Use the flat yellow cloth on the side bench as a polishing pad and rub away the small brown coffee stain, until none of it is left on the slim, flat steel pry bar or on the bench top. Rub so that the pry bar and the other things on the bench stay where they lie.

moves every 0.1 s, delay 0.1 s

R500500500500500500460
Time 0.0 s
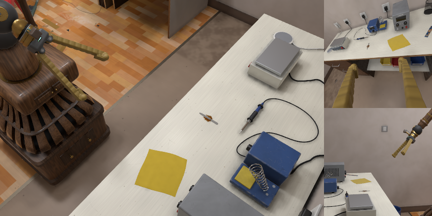C554 R445686412574566487461527412140

R504501496500500501460
R509503491500501502460
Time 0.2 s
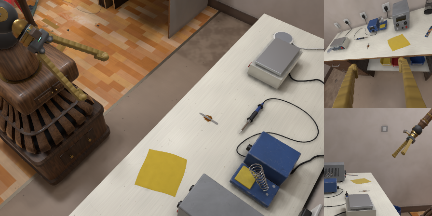C554 R445686412574566487461526412140

R517508483500502504500
R525513475500504507460
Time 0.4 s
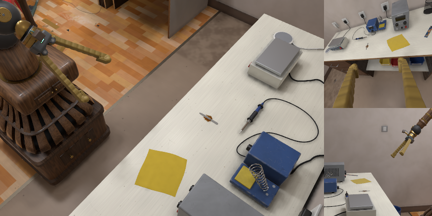C554 R447687409573567487460526412134

R531517470499506509460
R533520468497508510460
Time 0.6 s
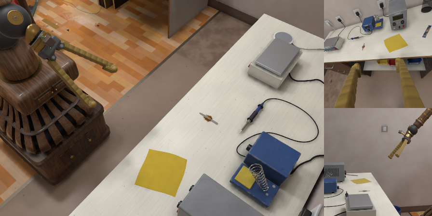C554 R453690403568572484455523414117

R532521469495510509468
R530520470494511508500
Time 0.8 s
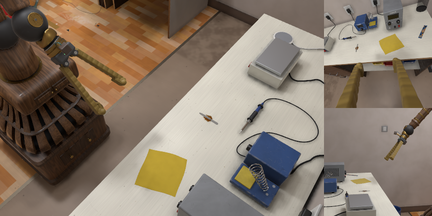C554 R461695396561576479449517416099

R525516475494510505500
R517509484496507502500
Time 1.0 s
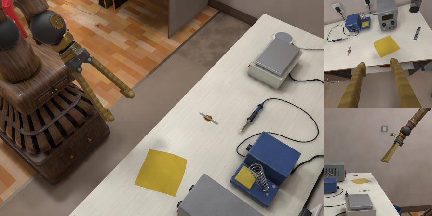C554 R465699392556578473443512419085

R508504492497504501500
R506502494498503500500
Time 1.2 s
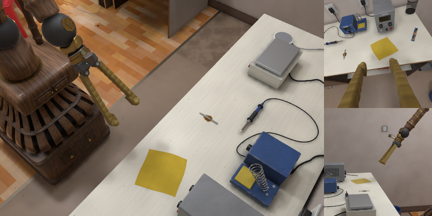C554 R470702387552579467438508422080

R506502494498503500500
R506502495498502501500
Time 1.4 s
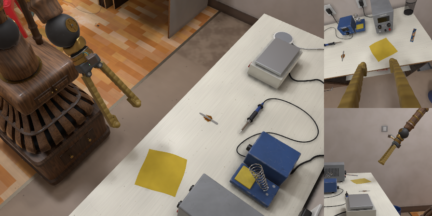C554 R471703386551578464436507423080

R504503495498502501500
R504504495498503501500
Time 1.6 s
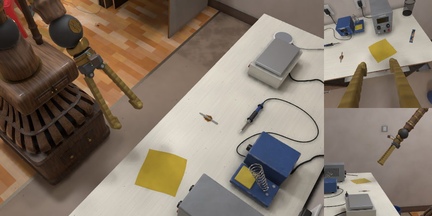C554 R472704385550578463435505424080

R506503495498503500500
R507503495498502500500
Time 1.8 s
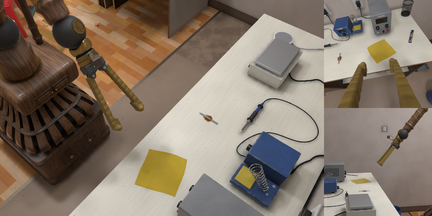C554 R473705384549578460433504426080

R507503494498502500500
R507505493498503499500
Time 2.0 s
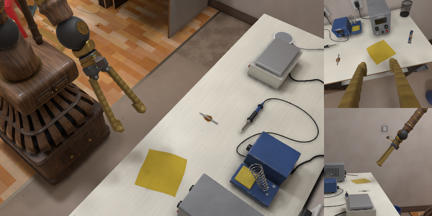C554 R475706383548578459432503427080

R514511486495505499500
R522518478492508498500
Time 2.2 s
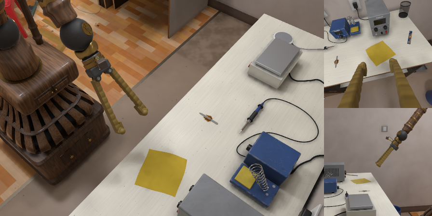C554 R476707381547577456430502429080

R527523473491510496500
R528527472492509495500
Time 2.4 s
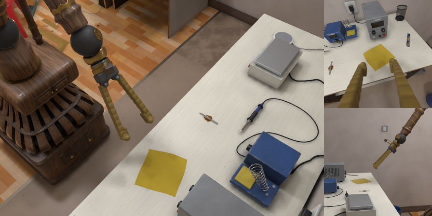C554 R482712375545573448425499433080

R528529471492508494500
R526529472493507493500
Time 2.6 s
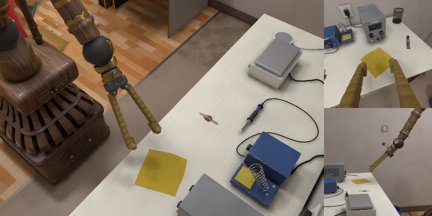C554 R486716371544570443422498437080

R520525477495505494500
R513519483497503496500
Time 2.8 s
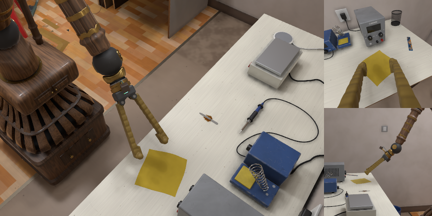C554 R493724363544564437418499442080

R507511490
hold
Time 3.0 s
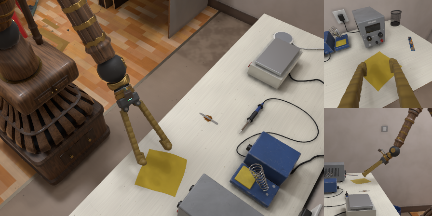C554 R496728360544562435417500444080

hold
hold
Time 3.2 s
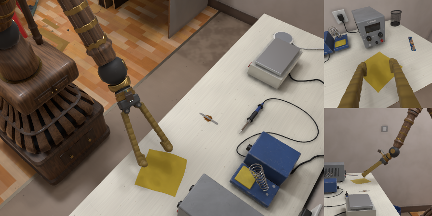C554 R496728360544562435417500444080

R500500500
R500501499
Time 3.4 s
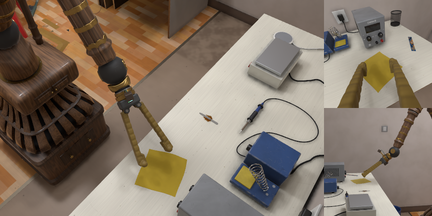C554 R496728360544562435417500444080

R503504495
R506508491
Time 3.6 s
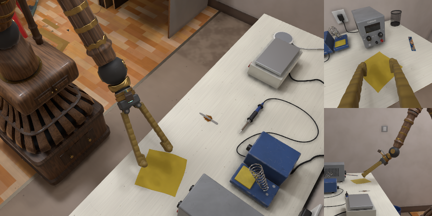C554 R496728359544562435417500444080

R509513486
R511517484
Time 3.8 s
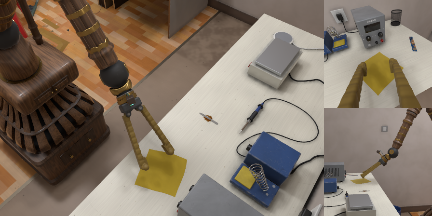C554 R498731357544562435417500444080

R510519486
R506518491
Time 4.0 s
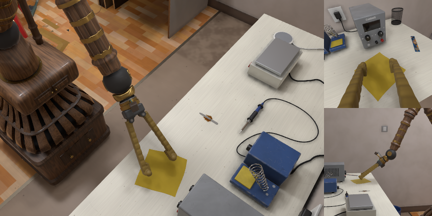C554 R500735353544562435417500444080

R503513495
R502509498
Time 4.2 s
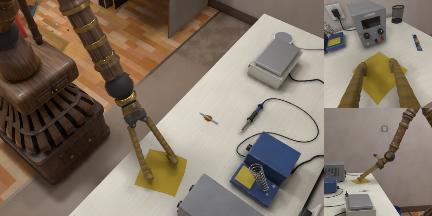C554 R501738352544562435417500444080

hold
R500502500
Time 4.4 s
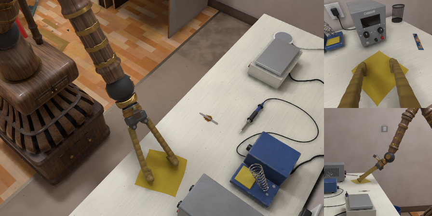C554 R502740352544562435417500444080

hold
hold
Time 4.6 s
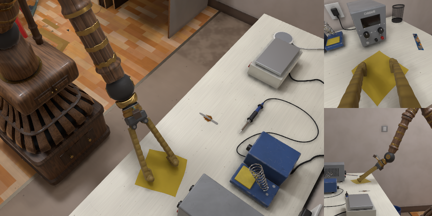C554 R502740352544562435417500444080

R500501500500500500490
R500501500500500500490
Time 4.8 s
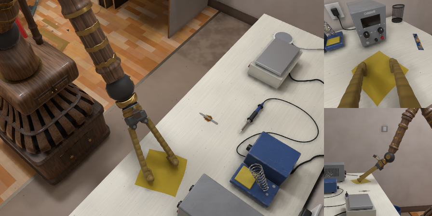C554 R502740352544562435417500444080

R500500500500500500490
hold
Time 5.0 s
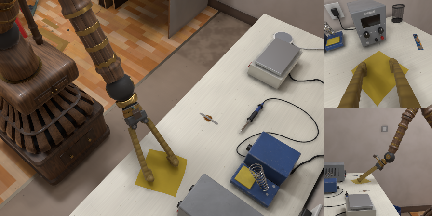C554 R502740352544562435417500444080

hold
R500501500500500500490
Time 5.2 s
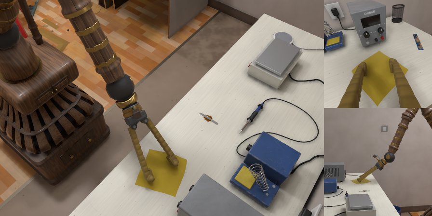C554 R502740352544561435417500444076

R500501500500500500490
R500501500500500500490
